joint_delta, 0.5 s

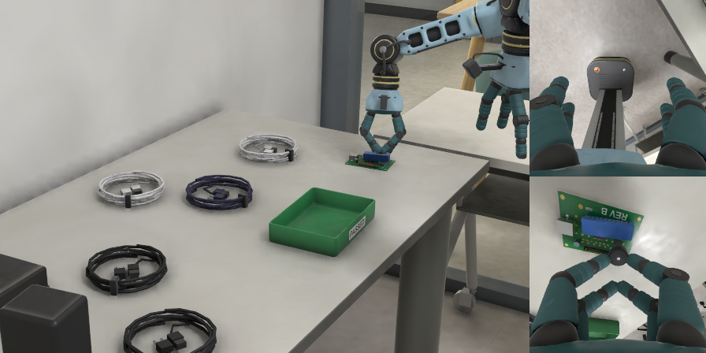R joints 36 96 -63 66 -62 70 -12, 328 -642 51, 8 19 -98, -92 40 0, 18, tips 19 -16 130, 19 18 131, -19 6 127, -19 -6 127. L joints 109 7 -83 97 -70 96 3, 343 -65 283, 0 0 -100, 0 -100 0, 112, tips 19 66 131, 19 -66 131, -19 -66 131, -19 66 131. Torso joints 598. Camera 1026 1110 743, -22 -90 -38, -97 23 1

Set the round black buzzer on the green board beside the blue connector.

R486474487480505472489485t500511495i500481492m500493496r500507496
